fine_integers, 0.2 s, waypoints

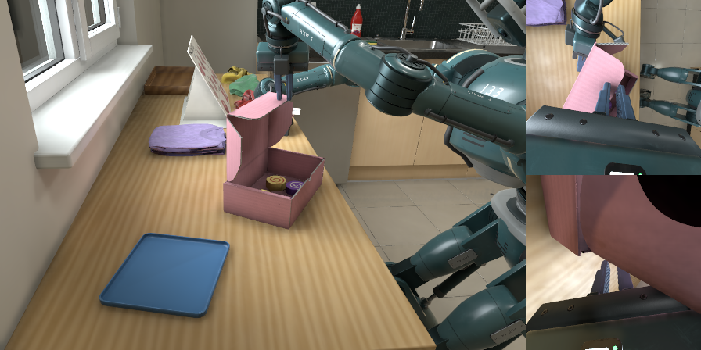R 634 -77 59, 21 69 -69, -13 72 68, 14. L 538 -41 245, -7 -32 -94, -100 5 6, 12. Base. Camera 521 907 488, 6 -90 -43, -100 -8 4
63441,-7739,5931,-684,26818,10934,1407,53829,-4110,24452,19669,-20571,2696,1202,0,0,0

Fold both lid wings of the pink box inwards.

64740,-10503,7189,-679,26807,10841,1407,51372,-2824,25327,19748,-20558,2738,4002,28,-27,-4
